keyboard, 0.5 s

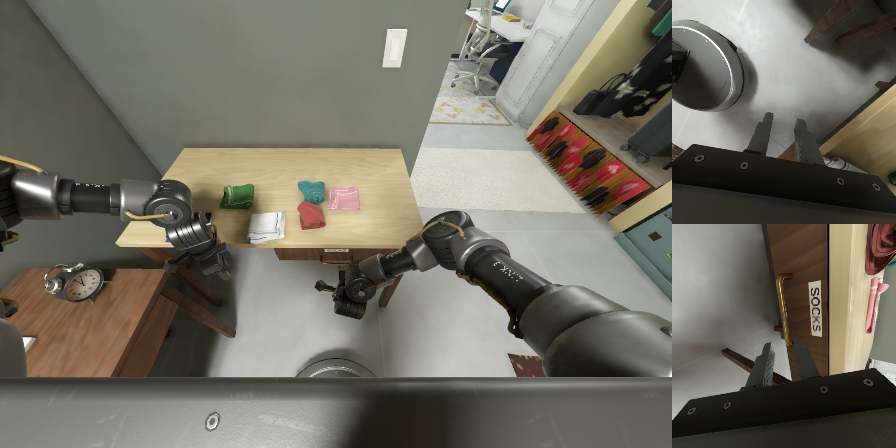R 32 736 358, -3 65 76, -7 -76 65, 28. L -336 624 306, 0 100 1, -43 -1 90, 31. Base. Head 0 52. Camera 1464, 0 79 61, 100 0 0

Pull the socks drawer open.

R> a13 f9 w12 i5 e3 j2 x3
